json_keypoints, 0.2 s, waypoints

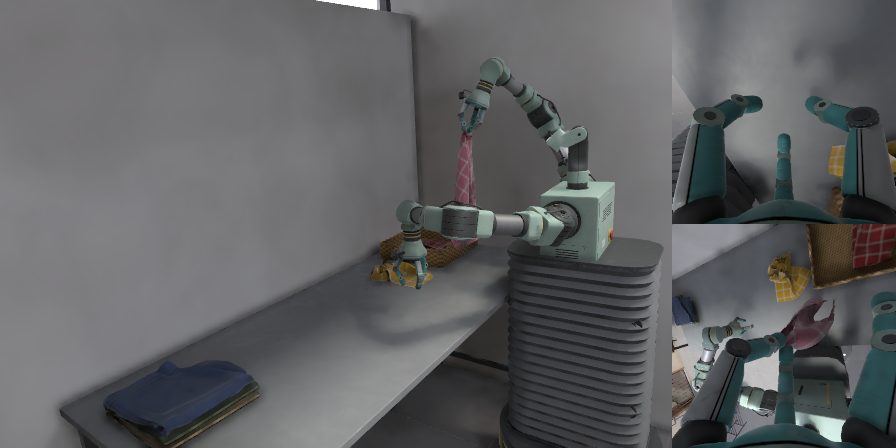R 439 -62 1364, 35 28 -90, -63 -63 -44, 62, tips 0 -6 145, 86 50 138, -9 8 145. L 437 391 894, 0 0 -100, 94 34 0, 56, tips 0 36 147, 31 -18 146, -31 -18 147. Base. Camera -352 1747 1492, 61 -75 -24, -78 -61 -8
{"right": {"points": [397.1, -95.4, 1471.8, 464.5, -35.8, 1382.5, 412.6, -87.8, 1346.2], "thumb": [0.0, -5.8, 144.7], "index": [85.6, 49.8, 137.6], "middle": [-8.7, 8.3, 145.1]}, "left": {"points": [437.2, 391.2, 1014.2, 472.8, 404.2, 894.1, 401.4, 378.1, 894.2], "thumb": [0.0, 36.0, 146.6], "index": [31.4, -18.0, 146.4], "middle": [-31.1, -18.0, 146.9]}, "base": [0.0, 0.0, 0.000]}

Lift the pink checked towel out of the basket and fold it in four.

{"right": {"points": [396.9, -95.6, 1471.8, 459.8, -40.4, 1379.4, 417.2, -83.2, 1349.4], "thumb": [0.0, 2.9, 140.7], "index": [85.5, 49.8, 137.7], "middle": [1.7, -1.0, 138.9]}, "left": {"index": [31.4, -18.1, 146.3], "middle": [-31.1, -17.9, 147.0]}}
